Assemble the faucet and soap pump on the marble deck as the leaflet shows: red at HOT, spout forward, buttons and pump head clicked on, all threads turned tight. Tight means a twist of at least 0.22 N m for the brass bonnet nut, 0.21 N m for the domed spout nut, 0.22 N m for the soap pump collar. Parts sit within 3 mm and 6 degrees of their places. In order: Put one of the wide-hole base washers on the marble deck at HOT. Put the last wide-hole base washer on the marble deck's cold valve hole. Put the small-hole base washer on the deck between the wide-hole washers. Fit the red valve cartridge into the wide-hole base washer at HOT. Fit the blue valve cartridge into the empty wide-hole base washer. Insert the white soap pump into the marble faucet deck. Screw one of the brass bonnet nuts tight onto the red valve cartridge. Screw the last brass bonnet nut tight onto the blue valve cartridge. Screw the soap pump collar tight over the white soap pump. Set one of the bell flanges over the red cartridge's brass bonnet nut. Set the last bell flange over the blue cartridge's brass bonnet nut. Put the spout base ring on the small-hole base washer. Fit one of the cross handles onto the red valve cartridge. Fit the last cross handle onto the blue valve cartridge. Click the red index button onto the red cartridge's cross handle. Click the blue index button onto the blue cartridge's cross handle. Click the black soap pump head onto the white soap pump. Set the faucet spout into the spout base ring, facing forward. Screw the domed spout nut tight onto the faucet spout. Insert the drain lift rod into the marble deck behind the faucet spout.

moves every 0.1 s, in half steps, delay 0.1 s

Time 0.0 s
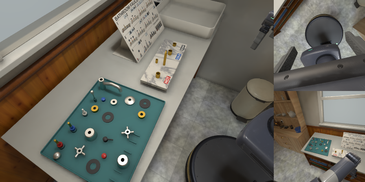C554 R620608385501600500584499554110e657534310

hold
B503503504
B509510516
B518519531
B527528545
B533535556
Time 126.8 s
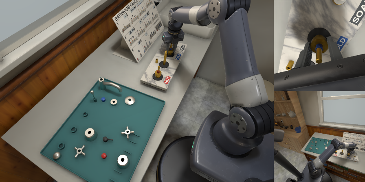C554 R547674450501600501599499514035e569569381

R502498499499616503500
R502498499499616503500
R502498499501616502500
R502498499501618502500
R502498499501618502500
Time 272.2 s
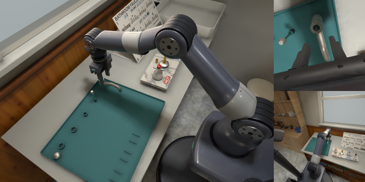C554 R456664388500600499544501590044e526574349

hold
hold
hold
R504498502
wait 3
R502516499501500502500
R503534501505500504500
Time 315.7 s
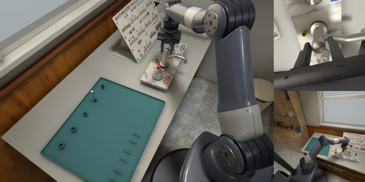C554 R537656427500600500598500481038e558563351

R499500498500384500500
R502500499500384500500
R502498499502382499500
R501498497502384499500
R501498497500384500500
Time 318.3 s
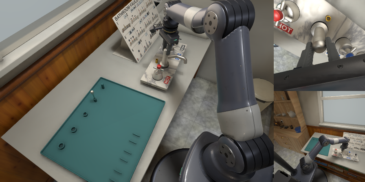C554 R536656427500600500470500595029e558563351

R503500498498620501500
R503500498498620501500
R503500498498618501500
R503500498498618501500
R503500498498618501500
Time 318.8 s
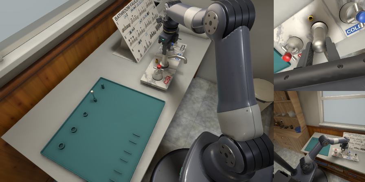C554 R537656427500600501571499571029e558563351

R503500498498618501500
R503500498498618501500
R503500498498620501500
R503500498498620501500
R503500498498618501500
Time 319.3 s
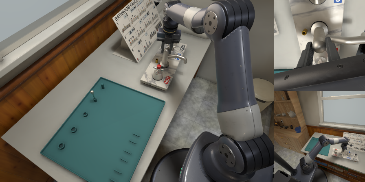C554 R537656427500600500595500469029e557563351

R503500498500618500500
R503500498500616500500
R503500498500596500500
R503500498500572500500
R503500498500550500500
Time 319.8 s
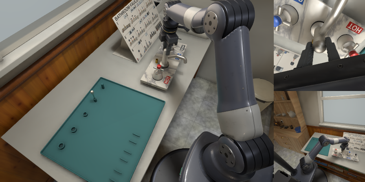C554 R537656427500600500523500403029e558563351

R503500498500534500500
R503498498500526500500
R503498498500524500500
R503498498500524500500
R503498498500526500500
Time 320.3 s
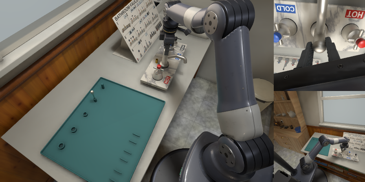C554 R537656427500600500491500400029e558563351

R503498498500526500500
R503498498500524500500
R503498498498524501500
R503498498498526501500
R503498498500526500500
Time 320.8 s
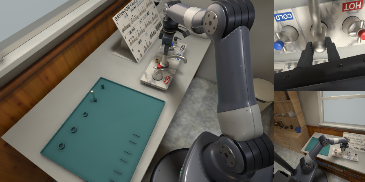C554 R537656427500600500469500405029e558563351

R503498498500524500500
R503498498500524500500
R503498498500524500500
R503498498500526500500
R503498498500524500500
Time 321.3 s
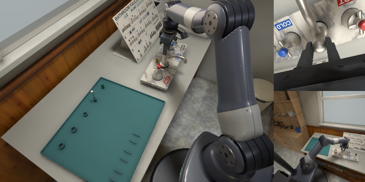C554 R537656427500600500450500414029e558563351

R503498498500518500500
R503498498500514500500
R503498498500512500500
R502498499500496500500
hold
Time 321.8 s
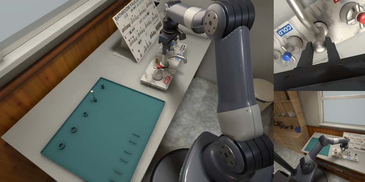C554 R537656427500600500438500421029e558563351

hold
hold
hold
R502498499500510500500
R502498499500518500500
R502498499500514500500
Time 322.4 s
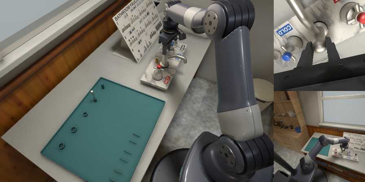C554 R537656427500600500437500422029e558563351

hold
hold
R502498499500508500500
R502498499500512500500
hold
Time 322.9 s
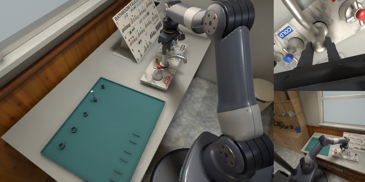C554 R537656427500600500432500426029e558563351

hold
R502498499500504500514
hold
hold
hold
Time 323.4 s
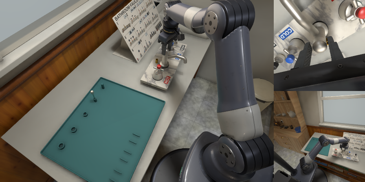C554 R537656427500600500430500428042e558563351

R499496498
R501480497
R497460495500496500500
R479448484500484500500
R455450471500468500493
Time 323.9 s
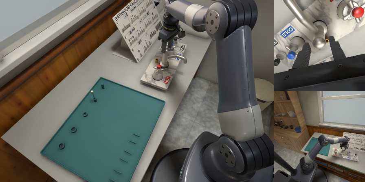C554 R536650427500600500432500426043e558562350

R430470456500446500500
R415492446500430500500
R412506445501424502500
R417508449501422502500
R422508451500422500500
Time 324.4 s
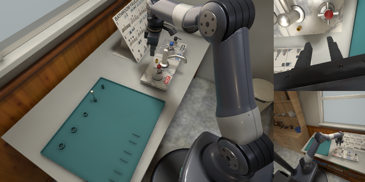C554 R515646414500600500484500401036e550557342

R423508452500422500500
R426508453500422500500
R429508454500422500500
R430508456500422500500
R430508456501422502500
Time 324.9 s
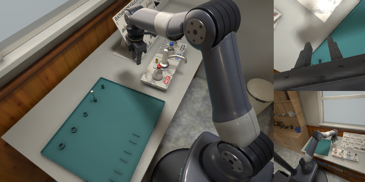C554 R494649402500600501556500417036e541557337

R430506456499422503500
R430506456498422501500
R430508456500424500500
R427508455500422500500
R426506453501422502500
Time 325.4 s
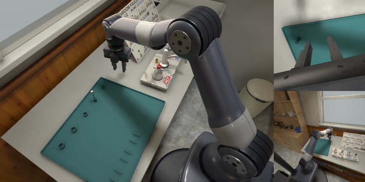C554 R474651389500600500597500477036e531560333

R423508452501422502500
R419508450500422500500
R416512448500424500500
R415522446501426502500
R422532451501432502500
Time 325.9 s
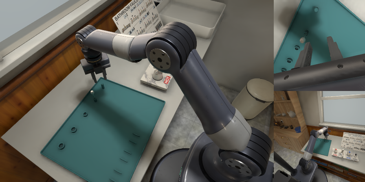C554 R451654376500600500588500548036e519567329

R451538468500458500500
R481538488500484500500
R496524498
hold
hold
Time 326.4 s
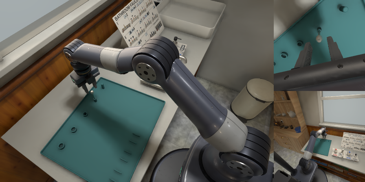C554 R442663370500600500572499570036e511575327

hold
hold
hold
R504498502
hold
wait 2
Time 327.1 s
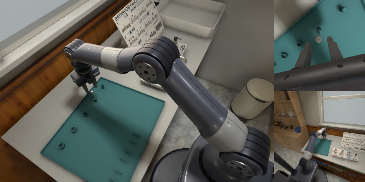C554 R442663370500600500572500569036e511575327

R502516499
R502534499
R502536496
R502524496
R502512499
hold
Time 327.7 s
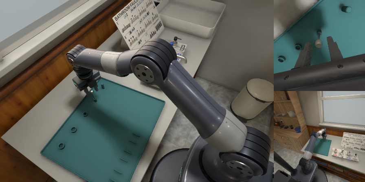C554 R442670370500600500572500569036e509577328

hold
hold
R502498499500500500464
hold
hold
hold
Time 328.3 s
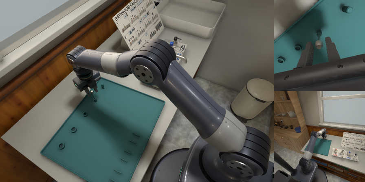C554 R442670370500600500572500569024e509578328

hold
hold
R503488501
R503468501
R510448506
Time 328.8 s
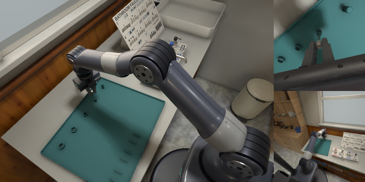C554 R442670370500600500572500570015e509578328

R525436515
R552442537500498500500
R580458557500496500500
R601472573500496500500
R606480577500496500500
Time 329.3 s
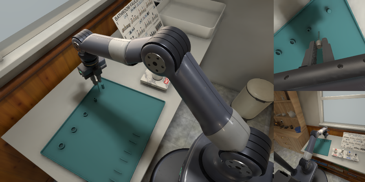C554 R453656378500600500571500570015e518569330

R606484577
R606486577500496500500
R606486577
R606484577502496499500
R606484577502496499500
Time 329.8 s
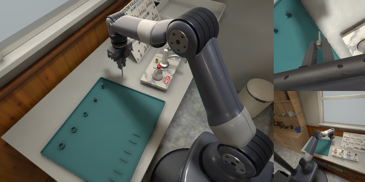C554 R481652399499600500568501573015e533562338

R606484577500496500500
R605484575500496500500
R605486575502496499500
R602490575
R598500572500498500500
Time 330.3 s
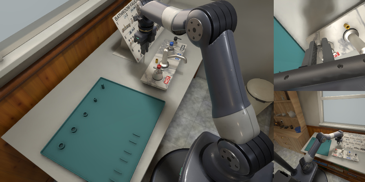C554 R510648421499600500565501576015e546563347

R576516555500498500500
R542530531
R512528509
R503514501
hold
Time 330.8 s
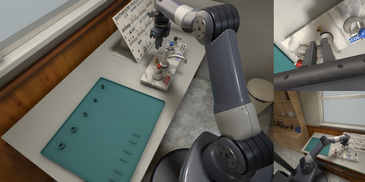C554 R526653433499600499565501576015e553569355

hold
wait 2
R500498496
hold
R498498497
hold
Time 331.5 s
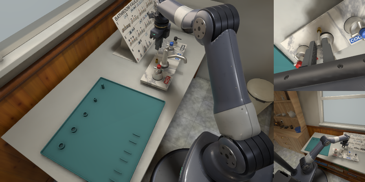C554 R526653433499600500565501576015e553569355

hold
hold
R503500498502500499500
R503502498502500496500
R501504497
R501508497
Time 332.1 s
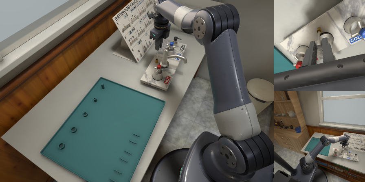C554 R526653433501600501565499576015e552569355

R502510499
R502510499
R501510497
R501508497
R500508500
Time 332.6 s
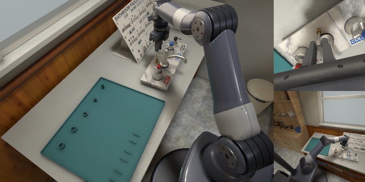C554 R526657432501600500565499576015e552570355

R500508500
R502510499
R502510499
R502510499
R500510500
